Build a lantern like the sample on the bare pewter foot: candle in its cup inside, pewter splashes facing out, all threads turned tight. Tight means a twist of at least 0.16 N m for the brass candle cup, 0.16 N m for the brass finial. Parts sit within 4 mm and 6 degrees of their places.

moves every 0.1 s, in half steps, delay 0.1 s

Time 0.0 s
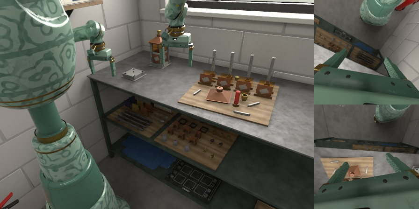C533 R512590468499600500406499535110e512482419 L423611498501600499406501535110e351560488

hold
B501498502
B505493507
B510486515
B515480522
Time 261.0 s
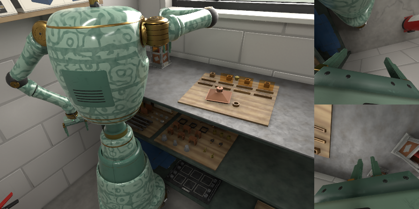C533 R510613575499600508400500493024e557554516 L358716513500600500409500458110e316607491

R604510460502470501500
R604510460503470499500
R604510460503470499500
R604510460504470502500
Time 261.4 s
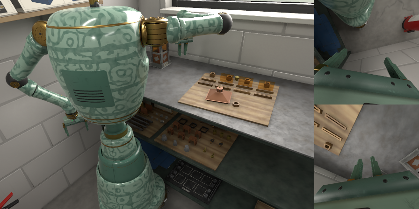C533 R532615567497599510404500470024e567557497 L358716513500600500409500458110e316607491

R604510460504470502500
R602510461502472501500
R604510462502470501500
R604510460504470502500
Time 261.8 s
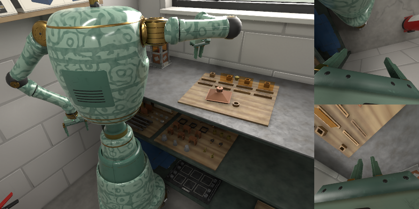C533 R555618558493599512413500450024e571557480 L358716513500600500409500458110e316607491

R603510459504470502500
R603510459502470501500
R603512459502470501500
R597518461504470502500
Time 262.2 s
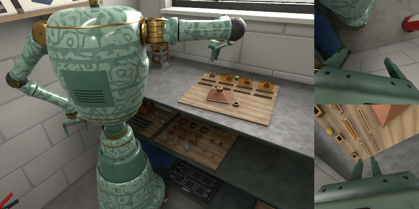C533 R577620549488599512427499432024e572557472 L358716513500600500409500458110e316607491

R574536471504470502500
R545554480502472501500
R521554492500480500500
R505544498500490500500
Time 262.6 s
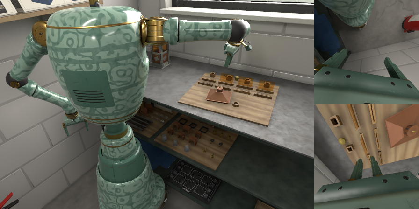C533 R593628543484598511443500418024e572558473 L358716513500600500409500458110e316607491

R497524501
hold
hold
hold
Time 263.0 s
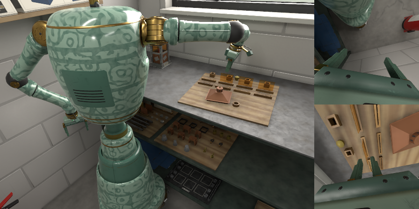C533 R594634543483598510447500415024e572560475 L358716513500600500409500458110e316607491

R500500500
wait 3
R500510500
R500522500
R500532500
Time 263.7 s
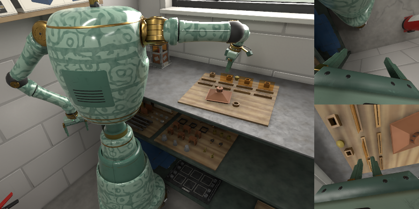C533 R594635543483598510447500415024e571560475 L358716513500600500409500458110e316607491

R502536501
R499530502
R500522500
R500512500
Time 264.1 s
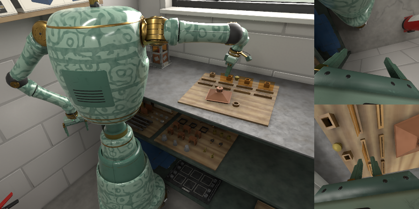C533 R594642543483598510447500415024e571563477 L358716513500600500409500458110e316607491

hold
hold
hold
R500498500500498500476
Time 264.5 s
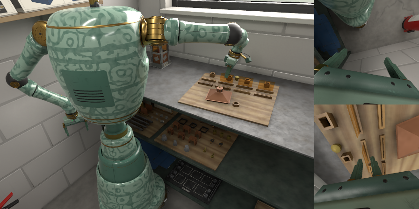C533 R594643543483598510447500415024e571563478 L358716513500600500409500458110e316607491

hold
R500500500
hold
R500490500
R500474500
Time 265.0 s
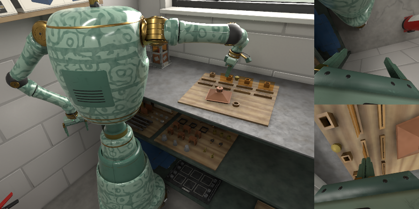C533 R594643543483598510448500415001e571564478 L358716513500600500409500458110e316607491

R490462502
R473456508501502498500
R450458515
R422464523500502500500
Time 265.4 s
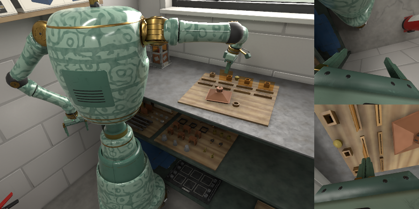C533 R592636544484598510447500415001e571561475 L358716513500600500409500458110e316607491

R405468529498502499500
R397470532
R394470533500502500500e501490518
R396470534500502500500
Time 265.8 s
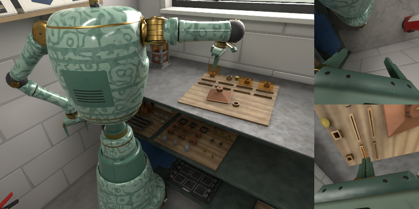C533 R573629550485598510446500416001e572559474 L358716513500600500409500458110e316607491

R396468534
R395470531497502501500
R396468534498502499500
R396468534
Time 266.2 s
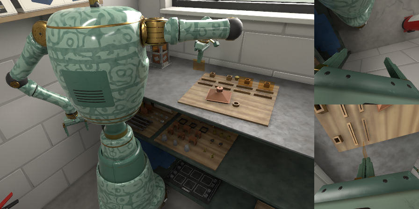C533 R551623557486599510444500417001e571558481 L358716513500600500409500458110e316607491

R397470532498502499500
R397470532
R395470531
R395468531500502500500
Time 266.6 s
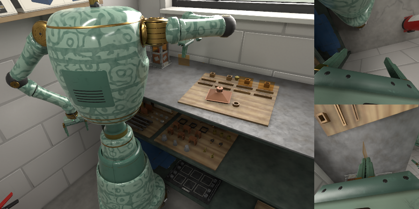C533 R528616564488599509443500418001e568558495 L358716513500600500409500458110e316607491

R395468531
R397470532498502499500
R399470533e448474580
R397468532500502500500
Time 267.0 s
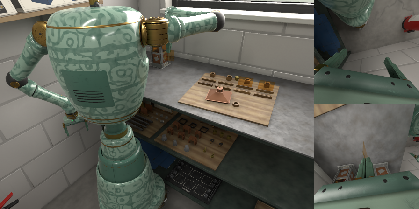C533 R506609571489599508442500418001e560555512 L358716513500600500409500458110e316607491

R397468532500502500500
R397468532500502500500
R397468532500502500500
R395468531501502498500
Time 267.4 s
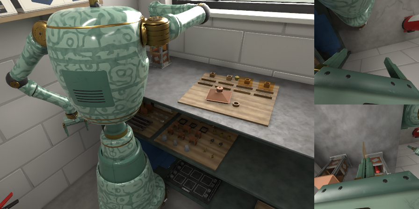C533 R484603578489599507441500419001e546549528 L358716513500600500409500458110e316607491

R396470529501502498500
R398470530500502500500
R404470531500502500500
R414474528
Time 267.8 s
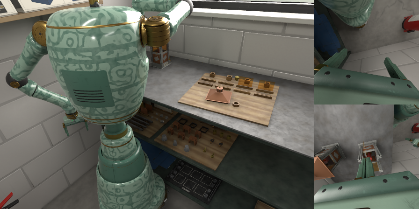C533 R461596585491599507439500420001e526543541 L358716513500600500409500458110e316607491

R434486522
R463508510
R487516505
R499510502500502500500
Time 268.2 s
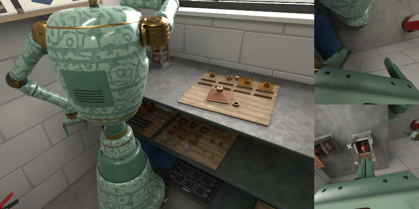C533 R446594589492599506439500421001e512542545 L358716513500600500409500458110e316607491

hold
hold
hold
hold
